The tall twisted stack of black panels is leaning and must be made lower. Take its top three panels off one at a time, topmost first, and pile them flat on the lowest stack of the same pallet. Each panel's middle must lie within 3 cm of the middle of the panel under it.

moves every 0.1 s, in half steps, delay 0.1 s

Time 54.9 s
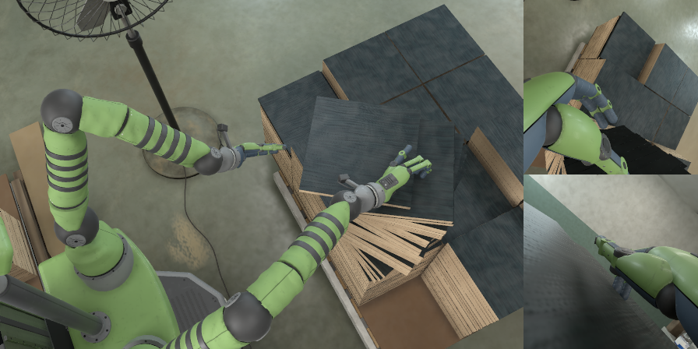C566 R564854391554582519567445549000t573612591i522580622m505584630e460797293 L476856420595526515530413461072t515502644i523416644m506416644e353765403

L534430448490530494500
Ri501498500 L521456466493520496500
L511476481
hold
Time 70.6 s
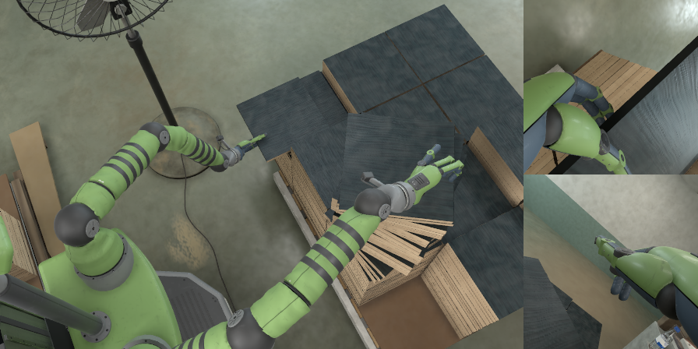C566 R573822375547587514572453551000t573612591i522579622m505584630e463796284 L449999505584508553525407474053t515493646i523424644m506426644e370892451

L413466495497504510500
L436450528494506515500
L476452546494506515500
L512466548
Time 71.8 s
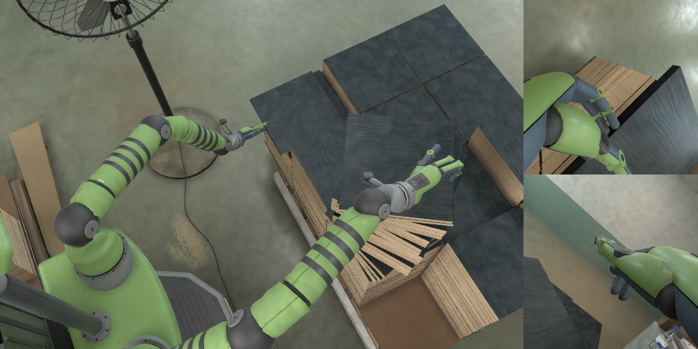C566 R573822375547587514572453551000t573612591i522579622m505584630e463796284 L454996517585517550532408477052t515493646i523426644m506426643e374883452

L541494516
hold
hold
hold
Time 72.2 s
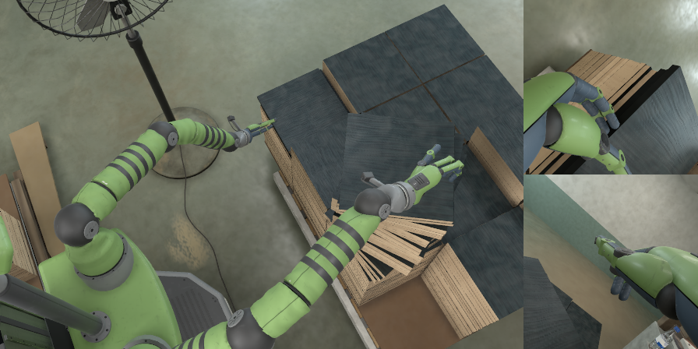C566 R573822375547587514572453551000t573612591i522579622m505584630e463796284 L461996519585517550532408477052t515493646i523425644m506425644e379887449

Li499501501
hold
L501498498
hold
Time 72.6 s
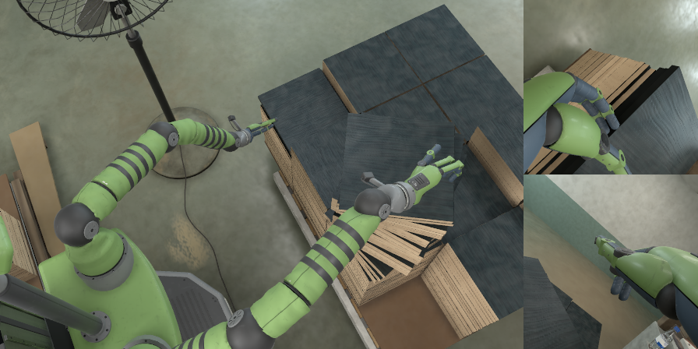C566 R573822375547587514572453551000t573612591i522579622m505584630e463796284 L461996520585517550532408477052t515493646i523426645m506425644e379887448

L496496495t500504499i500497499m500497500
L483492490t500509499i500489499m500491500
L462484481t500514497i501484499m500486500
L440472471t500517498i501483500m500484500
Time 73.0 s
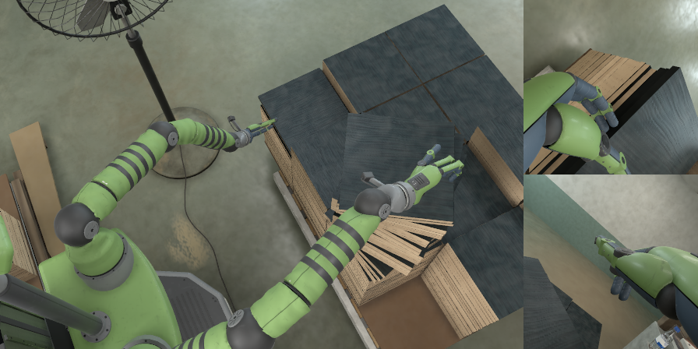C566 R573822375547587514572453551000t573612591i522579622m505584630e463796284 L460996519585517550532408477064t515498645i523418644m506419644e379887449

L423460461t500515500i500487500m500485500e452426544
L414444454t500506501m500491500e447408546
L411430455t500504499e444396542
L417418456t500504498i500499500e447394537
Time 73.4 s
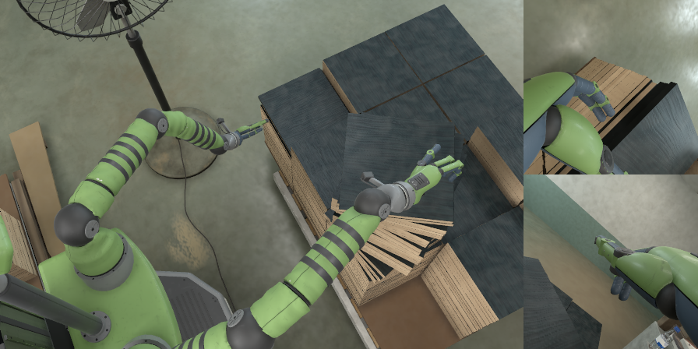C566 R573822375547587514572453551000t573612591i522579622m505584630e463796284 L449990514585517550532408477095t515513645i523403644m506402644e372877455

L428418462t500503498
L444430469t500500499
L462446478t500501498
L477466487
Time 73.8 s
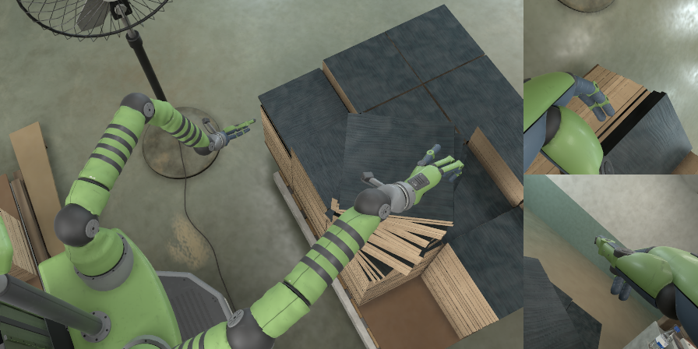C566 R573822375547587514572453551000t573612591i522579622m505584630e463796284 L439979508585517550532408477097t515514644i523402644m506402644e365862460

hold
hold
hold
hold
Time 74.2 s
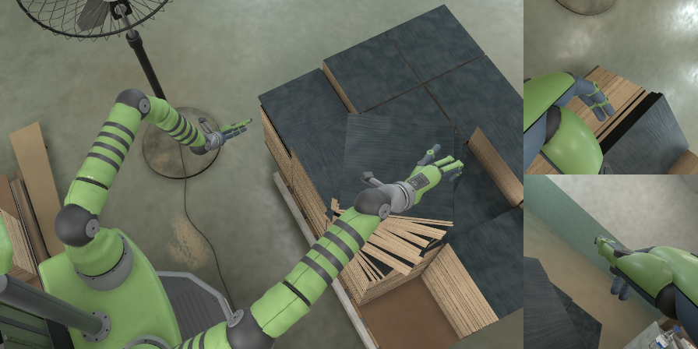C566 R573822375547587514572453551000t573612591i522579622m505584630e463796284 L437976507585517550532408477099t515516643i523402644m506402644e362857461

hold
hold
hold
hold
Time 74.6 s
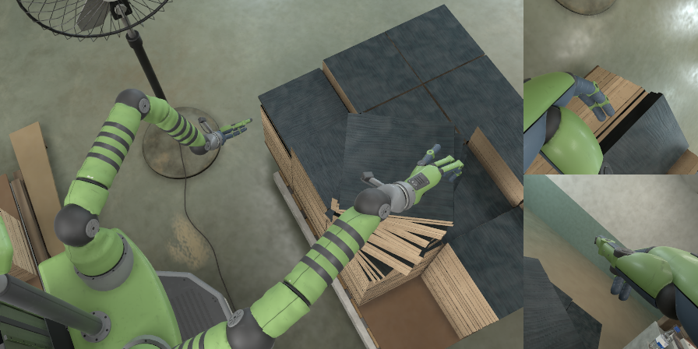C566 R573822375547587514572453551000t573612591i522579622m505584630e463796284 L437976507585517550532408477099t515516643i523402644m506402644e362857461

hold
hold
hold
hold
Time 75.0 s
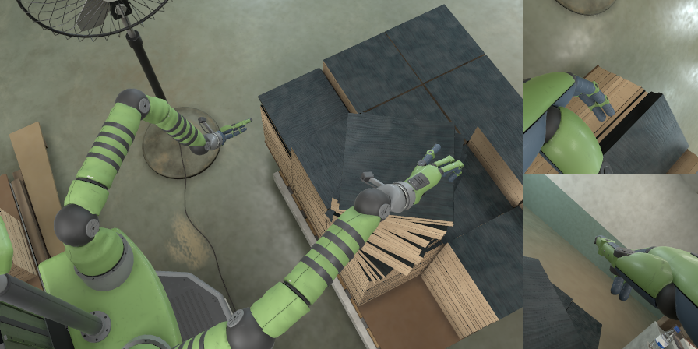C566 R573822375547587514572453551000t573612591i522579622m505584630e463796284 L437976507585517550532408477099t515516643i523402644m506402644e362857461

done
